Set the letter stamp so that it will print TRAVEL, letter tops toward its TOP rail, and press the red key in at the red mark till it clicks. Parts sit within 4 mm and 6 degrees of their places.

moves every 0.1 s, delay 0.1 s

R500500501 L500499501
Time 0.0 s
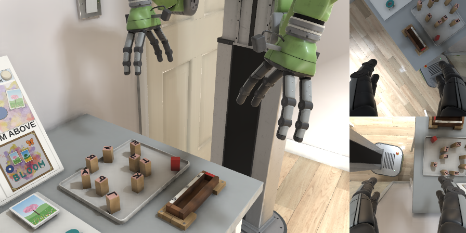C527 R481569465513598488446498416126t518426647i518574647m482574647r482426647e504537537 L542569387472596491471500596126t518574647i518426647m482426647r482574647e570546459

B500500506
B500500520
B500500538
R501499500 L501500500 B500500553
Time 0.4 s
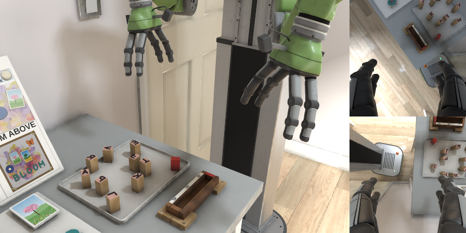C527 R482569463514598489449498414126t518426647i518574647m482574647r482426647e504537536 L546569387473596490468500595126t518574647i518426647m482426647r482574647e571546460

B500500562
B500500564
B500500557
B500500543
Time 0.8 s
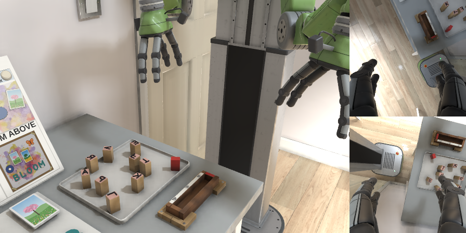C527 R491569452516598492464498407126t518426647i518574647m482574647r482426647e500537528 L567569388474596486452500588126t518574647i518426647m482426647r482574647e579546464

B500500524
hold
hold
R499500500500499500500 B500500500
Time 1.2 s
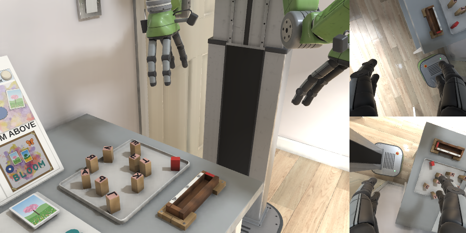C527 R495569449516598493470498405126t518426647i518574647m482574647r482426647e498537523 L574569390475596484447500585126t518574647i518426647m482426647r482574647e583546466

R497502495499494501500t500506500i500494500m500494500r500506500
R495505488498487502500t500512500i500489500m500489500r500511500
R492509481497479503500t500511500i500489500m500489500r500511500e497498484
R489511476497474503500t500509499i500490499m500490499r500510499e496496479
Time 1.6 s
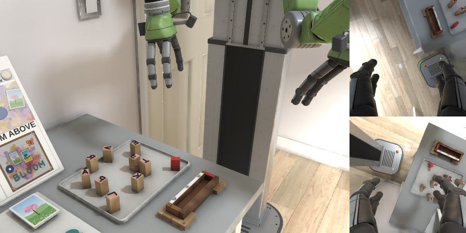C527 R494570446515599493482496402113t518435647i518565647m482565647r482435647e498537521 L574569390475596484447500585126t518574647i518426647m482426647r482574647e583546466

R487513472497469504500t500506500i500489500m500489500r500511500e495496475 Le500500500
R485515469496466504500t500505500i500489500m500489500r500511500e494499472
R485515467496464504500t500505500i500488500m500488500r500512500e494499470 Le500502500
R485515467496464504500t500507500i500489500m500489500r500511500e493499470
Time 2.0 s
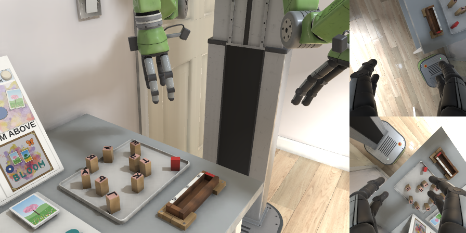C527 R488576434513599495526492404092t518444647i518552647m482552647r482448647e496535511 L574569390475596484447500585126t518574647i518426647m482426647r482574647e583546467

R485515468496464504500t500508500i500489500m500489500r500511500e493499470
R485515468496464504500t500508500i500488500m500488500r500512500
R485514468496464504500t500509500i500488500m500488500r500512500
R485515468497464504500t500509500i500488500m500488500r500512500
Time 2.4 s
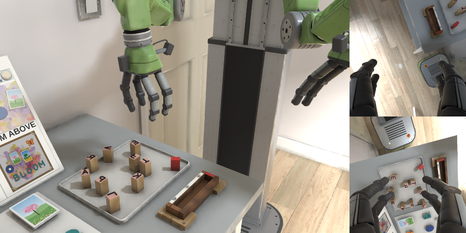C527 R482582420510599497570491430068t518454647i518537647m482537647r482463647e493534498 L574569389476596484447500585126t518574647i518426647m482426647r482574647e583546466

R485515468497464504500t500509500i500495500m500495500r500505500
R485515467497464504500t500511500i500495500m500495500r500505500
R484515467497464503500t500512500
R485515468498463503500t500508498i500485496m500485496r500515496
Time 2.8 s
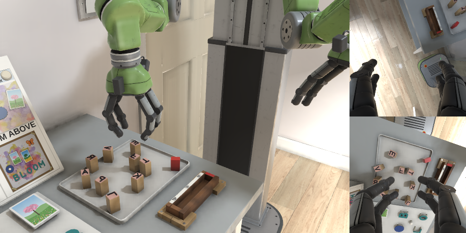C527 R475589406506600499596493473046t518467647i518529647m482529647r482471647e489532484 L574569389475596484447500585126t518574647i518426647m482426647r482574647e583546466

R485515468498463503500t500501500i500499500m500499500r500501500
R485515468498464503500t500501500
R485516468499464503500
R486516470499464503500
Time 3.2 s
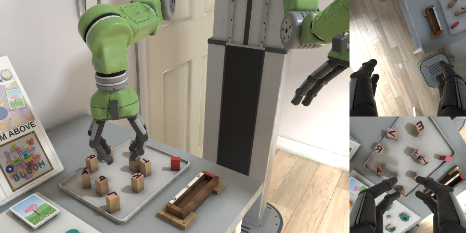C527 R469595393504600500597496524038t518472646i518526647m482526647r482474647e486528470 L574569389475596484447500585126t518574647i518426647m482426647r482574647e583546467

R488516475499470503500
R491515481499477502500
R495512489499487501500
R497508495
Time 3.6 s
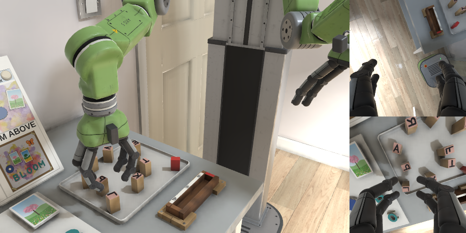C527 R464602383501600502581498559038t518473646i518527647m482527647r482473647e482523457 L574569389475596484447500585126t518574647i518426647m482426647r482574647e583546467

hold
R500501501499500501500
hold
hold
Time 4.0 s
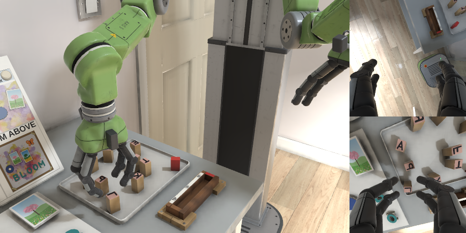C527 R464604382500600501580499560038t518473646i518527647m482527647r482473647e482522455 L574569390475596484447500585126t518574647i518426647m482426647r482574647e583546467

hold
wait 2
R499499503
hold
R500499502
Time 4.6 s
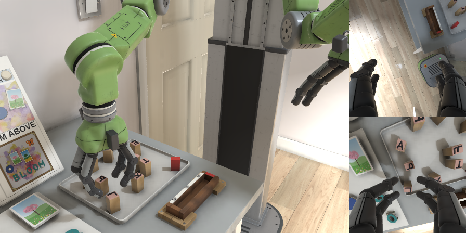C527 R464604382500600501580500560038t518473646i518527647m482527647r482473647e482522455 L574569389475596484447500585126t518574647i518426647m482426647r482574647e583546467

hold
hold
R500505500
R501511499499500499500
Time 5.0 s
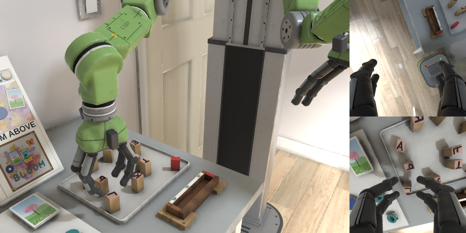C527 R464604382500600501580500560038t518473646i518527647m482527647r482473647e482523455 L574569389475596484447500585126t518574647i518426647m482426647r482574647e583546467

R501515500
R500513501t500502500i500497500m500497500r500503500
R500509501t500503500i500494499m500494499r500506499
R500504501t500512497i500481494m500481494r500519494
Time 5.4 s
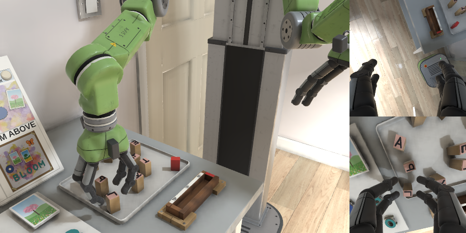C527 R464609382501600500580499560037t518473646i518526647m482526647r482474647e482523454 L574569389475596484447500585126t518574647i518426647m482426647r482574647e583546467

Rt500503500i500496500m500496500r500504500
R500500502t500503501i500498501m500498501r500502501
R500500501t500501502i500502503m500504502r500496502
R500501501t500504501
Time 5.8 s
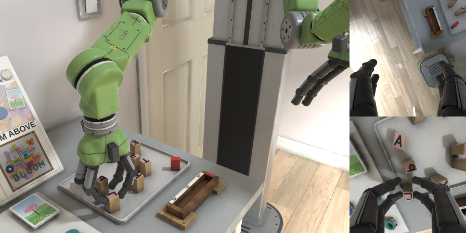C527 R464611382501600500580500560022t518479646i518517646m482519646r482481646e481523453 L574569389475596484447500585126t518574647i518426647m482426647r482574647e583546467

R500500501t500505498i500492497m500491497r500509497
Rt500513495i500480492m500478492r500522492
Rt500501500i500500501m500500501r500500501
Rt500503499i500497499m500492497r500508497
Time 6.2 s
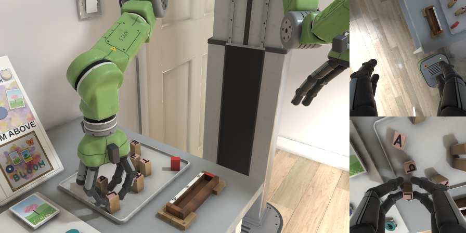C527 R464611382501600500580499560005t518487644i518509643m482517646r482483646e481523453 L574569389475596484447500585126t518574647i518426647m482426647r482574647e583546467

Rt500494503i500511504m500500501r500500501
hold
Rm500499501r500501501
Rm500498500
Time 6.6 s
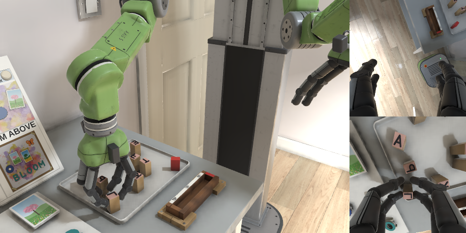C527 R464611382501600500580500560013t518485646i518514646m482518647r482482647e481523453 L574569389475596484447500585126t518574647i518426647m482426647r482574647e583546467

R500492502t500499500
R500482502m500497499r500502499
R501472501500503501500r500503499
R503465501500508500500
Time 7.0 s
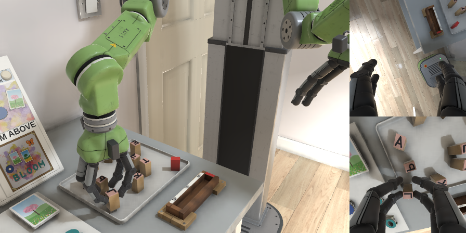C527 R464608382501600500580500560017t518483647i518516647m482518647r482482647e482523454 L574569389475596484447500585126t518574647i518426647m482426647r482574647e583546467

R514467501500518500500m500497499r500503499
R527475501500529500500
R538486501501535500500m500496499
R542493501501537500500r500504499
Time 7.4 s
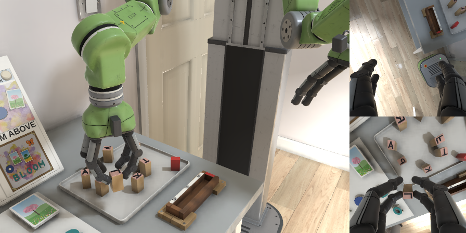C527 R469596382500600499592500540017t518483647i518516647m482518647r482482647e485523458 L574569390475596484447500585126t518574647i518426647m482426647r482574647e583546467

R543498501501537500500
R543500501500537500500m500496498r500504498
R543501501500537500500
R542503502500537499500
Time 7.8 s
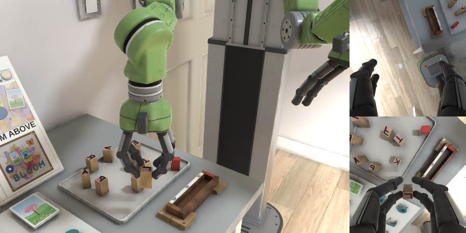C527 R487594381499600500599501489017t518483647i518516647m482517647r482483647e493526458 L575569389475596484447500585126t518574647i518426647m482426647r482574647e583546467

R537505501499532499500
R530509501499524500500r500504499
R519512501500515500500m500495499r500505499
R508515501
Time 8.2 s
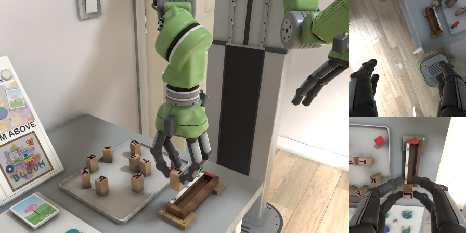C527 R502597381499600500585501447017t518483647i518516647m482517646r482483646e499528458 L575569389475596484447500585126t518574647i518426647m482426647r482574647e583546467

R501514502
R499509502
R499504502
hold
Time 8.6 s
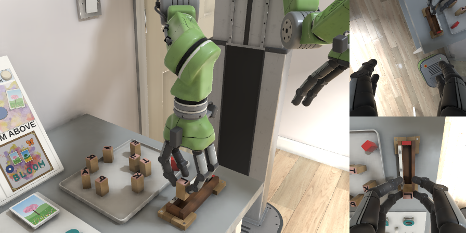C527 R505602381499600501581501442017t518483647i518516647m482517647r482483647e500529458 L574569389475596484447500585126t518574647i518426647m482426647r482574647e583546467

Rr500506498
R500499501
hold
R498500500m500494498
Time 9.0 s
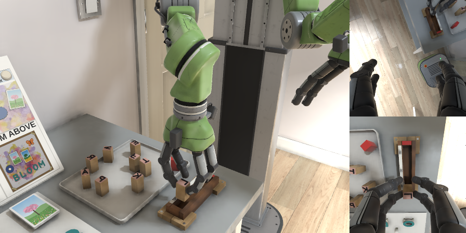C527 R505603381500600501582501442017t518483647i518516647m482517647r482483647e500529458 L575569389475596484447500585126t518574647i518426647m482426647r482574647e583546467

R496500498500501499500
R496501498
R498502499r500506498
R499505501500500499500
